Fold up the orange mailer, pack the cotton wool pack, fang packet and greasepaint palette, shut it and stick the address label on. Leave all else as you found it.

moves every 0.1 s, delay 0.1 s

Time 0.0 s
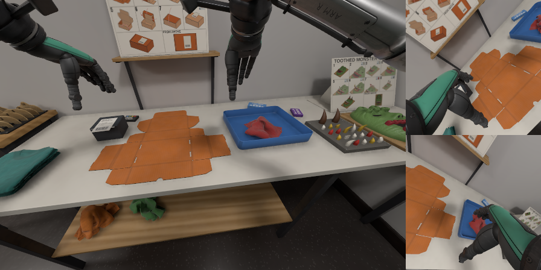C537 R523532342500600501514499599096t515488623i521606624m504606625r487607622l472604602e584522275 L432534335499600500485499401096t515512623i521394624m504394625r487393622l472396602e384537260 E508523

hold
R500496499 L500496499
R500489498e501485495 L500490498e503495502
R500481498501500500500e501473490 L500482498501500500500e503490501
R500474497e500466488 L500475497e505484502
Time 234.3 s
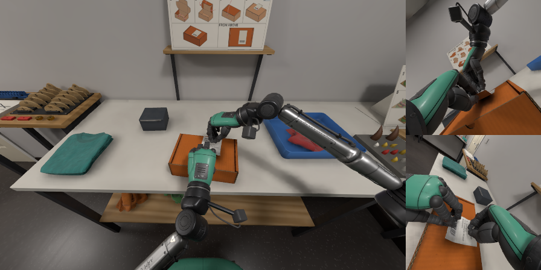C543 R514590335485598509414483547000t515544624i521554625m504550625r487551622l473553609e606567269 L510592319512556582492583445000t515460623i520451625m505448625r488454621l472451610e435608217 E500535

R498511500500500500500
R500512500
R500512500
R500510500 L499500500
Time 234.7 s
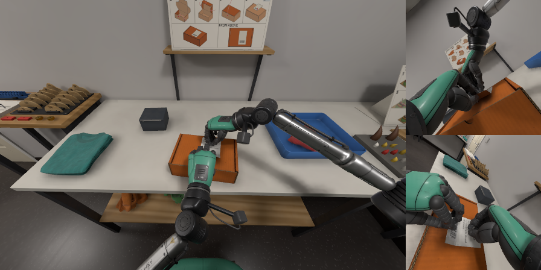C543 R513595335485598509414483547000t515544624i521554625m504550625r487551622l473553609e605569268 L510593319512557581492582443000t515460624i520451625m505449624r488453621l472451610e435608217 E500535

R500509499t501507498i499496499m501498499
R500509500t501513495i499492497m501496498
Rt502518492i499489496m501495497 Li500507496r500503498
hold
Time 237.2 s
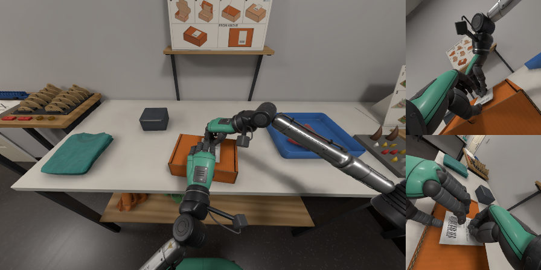C543 R513596335484598510414482547000t515548622i522554626m504549624r487551622l473553609e605570268 L510592315512557581492582444034t514481624i521431625m504432625r487431622l473429610e434608216 E500535

L498501490t500494500
L498501490
L499500494
hold
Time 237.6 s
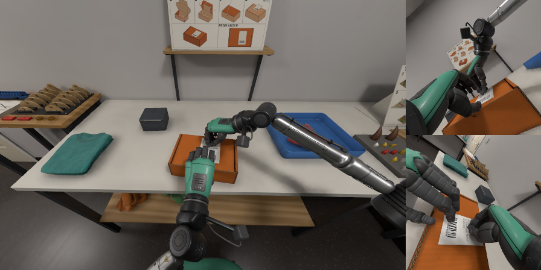C543 R513596335484598510414482547000t515548622i522554626m504549624r487551622l473553609e605570268 L509592311512557581492582444029t515476624i521432625m504432625r487431622l473429610e432607213 E500535

Lt500499500
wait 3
L500501502
hold
hold
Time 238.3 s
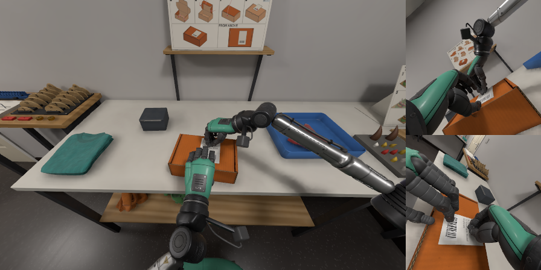C543 R513596335484598510414482547000t515548622i522554626m504549624r487551622l473553609e605570268 L509592311512557581492582444028t515475624i521432625m504432625r487431622l473429610e432607213 E500535

hold
R500500500 L486497503499503501500t500501500i500499500m500499500r500499500l499499500
R500492498 L472494510498506501500
R497485487 L460490531498509500500e452484524
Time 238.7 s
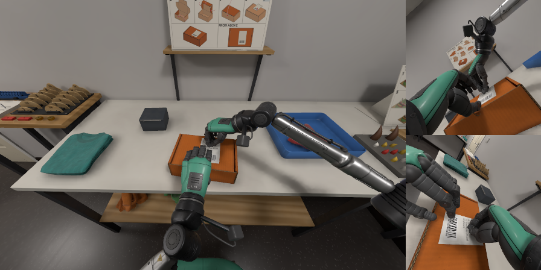C543 R513594334485598509414483547000t515548622i522555626m504550625r487551622l473553609e605569268 L504591313515558580488581443029t515475624i521431625m504431625r487430622l472429610e425605213 E500535

R495485474 L453488550498511500500e443475541
R495497468 L448487549498512501500e438463538
R495508469 L447489539498512501500e438453525
R497514479 L447491528498512501500
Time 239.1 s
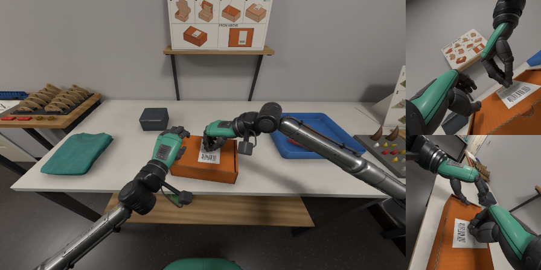C543 R511593322485598509414482547000t515548622i522555626m504550625r487551622l473553609e609569264 L484587331528561574477579443030t515476624i521431625m504431625r487430622l472428610e400590228 E500535

R499515491 L448492520498512501500
R500510498t502512495i498490496m500496498 L453493508498511501500
Rt500503499i499496499m500498500 L460494497498509500500
Rt500499500i500498499m499500501 L470496493498507500500
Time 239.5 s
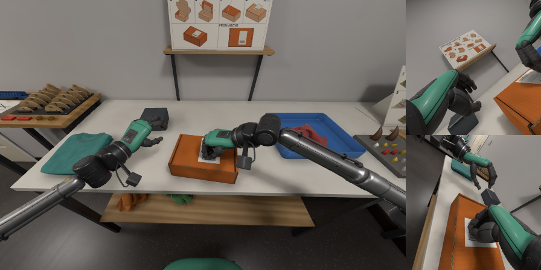C543 R510596320485598509414482547000t515547623i521555626m504549624r487551622l473553609e610570262 L464584335539563567467577446030t515476624i521431625m504431625r487430622l472428610e384570225 E500535

R501500500t500502499i500496499 L478498495499506501500
R502487501t500497500i500500499m500504500r500505500l499504500 L488499499499503501500
R506473502t500487501i500508500m500509500r500509500l499508500 L496500500
R523469501500500501500t500480501i500513499m500517500r500518501l499515500
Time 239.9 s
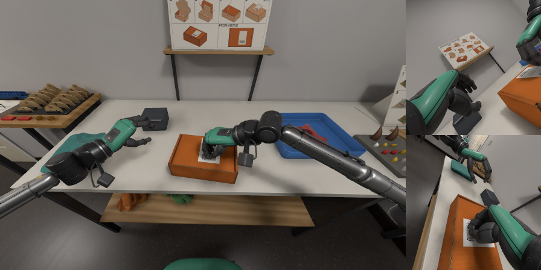C543 R511591320485598509414483547000t515543623i522556625m504553625r487555622l472557609e610568263 L458583334542565563464576446030t515476624i521431625m504431625r487430622l472428610e381564222 E500535

R543474500501500502500t500482501i499513500m500514500r500514500l500514500
R558481499501500503500m500511500r500509500
R563486498501500504500l501505500
R560490498501500503500
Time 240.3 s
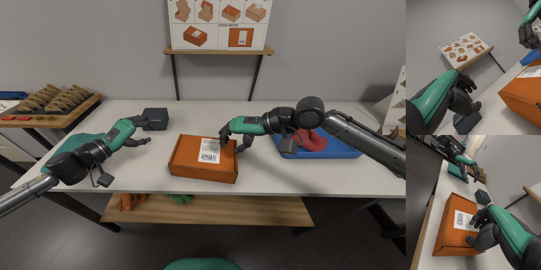C543 R533582320481598511414478547029t515525624i521569625m504569625r487569622l472570609e624557249 L458583334542565564464576446030t515476624i521431625m504431625r487430622l472428610e381564222 E500535

R554492499501500502500
R543493500501500502500
R531495500501500502500
R517498500
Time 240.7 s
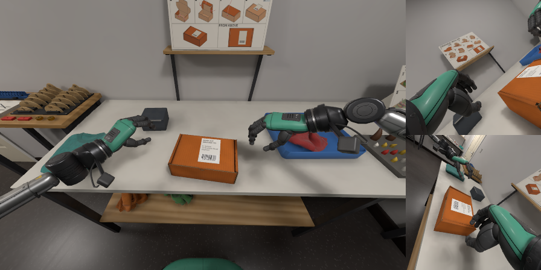C543 R552579320478597513415474546030t515524624i521569625m504570625r487569622l473572609e631545235 L458583334542565564464576446030t515476624i521431625m504431625r487430622l472428610e381564222 E500535

hold
R501500500
hold
hold
hold
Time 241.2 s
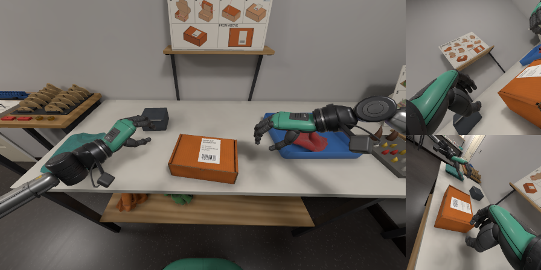C543 R553579320477597513415474546030t515524624i521569625m504570625r487569622l473572609e631544234 L458583334542565564464576446030t515476624i521431625m504431625r487430622l472428610e381564222 E500535

R500500499 L501499499
hold
hold
L500500499
hold
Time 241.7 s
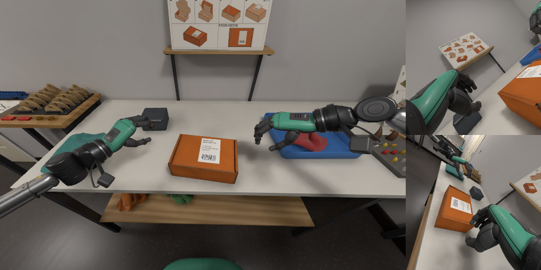C543 R553579319478597513415474546030t515524624i521569625m504570625r487569622l473572609e631544234 L458583333542565564464576446030t515476624i521431625m504431625r487430622l472428610e381564222 E500535

hold
hold
hold
hold
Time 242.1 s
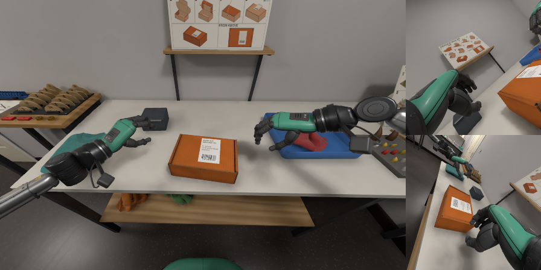C543 R553579319478597513415474546030t515524624i521569625m504570625r487569622l473572609e631544234 L458583333542565564464576446030t515476624i521431625m504431625r487430622l472428610e381564221 E500535

hold
hold
hold
hold
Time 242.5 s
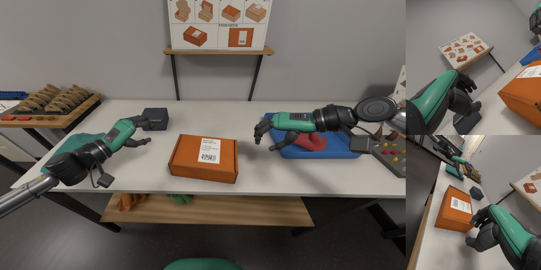C543 R553579319477597513415474546030t515524624i521569625m504570625r487569622l473572609e631544234 L458583333542565564464576446030t515476624i521431625m504431625r487430622l472428610e381564221 E500535

done
